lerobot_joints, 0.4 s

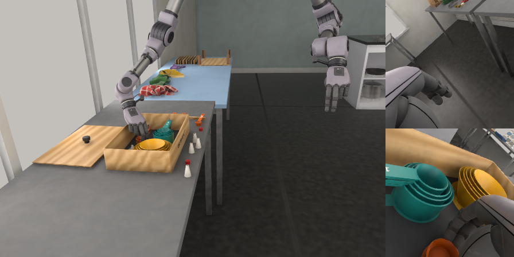R joints 19 19 37 64 -53 -94, 421 -362 33, -2 0 -100, 62 78 -1, 48, tips 15 14 124, 23 78 125, 5 76 125, -12 41 60, -27 39 54. L joints -30 31 112 17 -43 16, 331 400 211, 0 0 -100, -100 0 0, 96, tips 15 10 123, 26 -104 125, 5 -104 125, -11 -40 66, -27 -38 59. Torso joints 789. Base. Camera 1503 261 573, -87 -30 -38, -31 95 -4
{"right_j1.pos": 18.6, "right_j2.pos": 18.5, "right_j3.pos": 37.1, "right_j4.pos": 64.5, "right_j5.pos": -53.5, "right_j6.pos": -94.2, "right_grip.pos": 50, "right_thumb_x.pos": 14.9, "right_thumb_y.pos": 13.6, "right_thumb_z.pos": 124.4, "right_index_x.pos": 23.3, "right_index_y.pos": 77.7, "right_index_z.pos": 125.1, "right_middle_x.pos": 5.0, "right_middle_y.pos": 76.3, "right_middle_z.pos": 125.5, "right_ring_x.pos": -11.5, "right_ring_y.pos": 41.4, "right_ring_z.pos": 60.2, "right_little_x.pos": -27.3, "right_little_y.pos": 38.5, "right_little_z.pos": 54.4, "left_j1.pos": -30.2, "left_j2.pos": 30.9, "left_j3.pos": 111.8, "left_j4.pos": 17.2, "left_j5.pos": -43.1, "left_j6.pos": 16.5, "left_grip.pos": 100, "left_thumb_x.pos": 14.6, "left_thumb_y.pos": 10.5, "left_thumb_z.pos": 123.3, "left_index_x.pos": 25.8, "left_index_y.pos": -104.0, "left_index_z.pos": 124.9, "left_middle_x.pos": 5.0, "left_middle_y.pos": -103.9, "left_middle_z.pos": 125.3, "left_ring_x.pos": -11.3, "left_ring_y.pos": -40.3, "left_ring_z.pos": 66.2, "left_little_x.pos": -27.0, "left_little_y.pos": -37.6, "left_little_z.pos": 59.1, "t1.pos": 788.9, "forward.pos": 0.0, "left.pos": 0.0, "turn_left.pos": 0.0}

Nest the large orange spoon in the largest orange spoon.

{"right_j1.pos": 3.3, "right_j2.pos": 21.9, "right_j3.pos": 68.7, "right_j4.pos": 59.6, "right_j5.pos": -59.7, "right_j6.pos": -74.7, "right_grip.pos": 61, "right_thumb_x.pos": 14.8, "right_thumb_y.pos": 9.9, "right_thumb_z.pos": 124.4, "right_index_x.pos": 23.7, "right_index_y.pos": 82.7, "right_index_z.pos": 125.1, "right_middle_x.pos": 5.0, "right_middle_y.pos": 84.0, "right_middle_z.pos": 125.5, "right_ring_x.pos": -11.5, "right_ring_y.pos": 40.3, "right_ring_z.pos": 64.9, "right_little_x.pos": -27.3, "right_little_y.pos": 37.5, "right_little_z.pos": 58.4, "left_j1.pos": -30.2, "left_j2.pos": 30.9, "left_j3.pos": 111.8, "left_j4.pos": 17.2, "left_j5.pos": -43.1, "left_j6.pos": 16.5, "left_grip.pos": 100, "left_thumb_x.pos": 14.8, "left_thumb_y.pos": 11.0, "left_thumb_z.pos": 123.4, "left_index_x.pos": 25.4, "left_index_y.pos": -104.2, "left_index_z.pos": 125.3, "left_middle_x.pos": 5.0, "left_middle_y.pos": -103.2, "left_middle_z.pos": 125.3, "left_ring_x.pos": -11.3, "left_ring_y.pos": -40.3, "left_ring_z.pos": 66.3, "left_little_x.pos": -27.1, "left_little_y.pos": -37.6, "left_little_z.pos": 59.2, "t1.pos": 788.9, "forward.pos": 0.0, "left.pos": 0.1, "turn_left.pos": 0.0}
